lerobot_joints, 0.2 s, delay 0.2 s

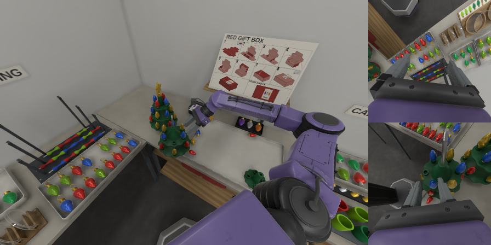R joints 101 80 73 109 -34 -67 137, 490 -252 228, 16 68 -72, 97 -23 0, 41. L joints 168 44 16 89 -10 -110 34, 475 401 424, 0 0 -100, 21 98 0, 94. Torso joints 753. Base. Head -28 46. Camera 121 -38 711, 61 -33 -72, -47 -88 0
{"right_j1.pos": 101.3, "right_j2.pos": 79.6, "right_j3.pos": 72.6, "right_j4.pos": 108.5, "right_j5.pos": -33.6, "right_j6.pos": -66.8, "right_j7.pos": 136.6, "right_grip.pos": 44, "left_j1.pos": 167.8, "left_j2.pos": 44.1, "left_j3.pos": 16.1, "left_j4.pos": 88.7, "left_j5.pos": -9.8, "left_j6.pos": -109.8, "left_j7.pos": 34.0, "left_grip.pos": 100, "t1.pos": 753.4, "forward.pos": 0.0, "left.pos": 0.0, "turn_left.pos": 0.0, "pan.pos": -27.9, "tilt.pos": 46.0}

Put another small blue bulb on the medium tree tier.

{"right_j1.pos": 98.1, "right_j2.pos": 78.0, "right_j3.pos": 71.6, "right_j4.pos": 108.1, "right_j5.pos": -35.7, "right_j6.pos": -62.1, "right_j7.pos": 133.7, "right_grip.pos": 44, "left_j1.pos": 167.9, "left_j2.pos": 43.9, "left_j3.pos": 16.2, "left_j4.pos": 88.3, "left_j5.pos": -9.2, "left_j6.pos": -110.3, "left_j7.pos": 34.1, "left_grip.pos": 100, "t1.pos": 750.2, "forward.pos": 0.1, "left.pos": 0.0, "turn_left.pos": 0.0, "pan.pos": -27.9, "tilt.pos": 45.8}
